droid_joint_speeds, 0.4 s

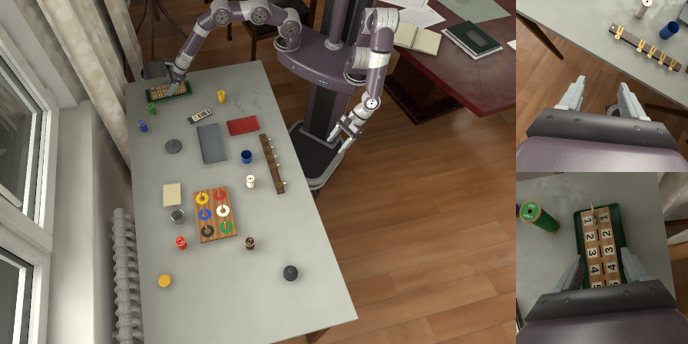R joints 47 60 16 70 101 6 70, 495 -619 37, 47 -35 -81, -59 -81 1, 67. L joints 31 -3 46 110 -96 -27 -130, 418 287 178, 54 -20 -82, -35 -94 0, 60. Torso joints 715. Base. Camera 1318 541 1373, -43 -31 -85, -58 81 0

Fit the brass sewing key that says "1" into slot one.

[0.00, -0.03, -0.24, 0.25, -0.15, 0.00, 0.15, 0.28, 0.00, 0.00, 0.00, 0.00, 0.00, 0.00, 0.00, 0.36, 0.000, 0.000, 0.000, 0.000]
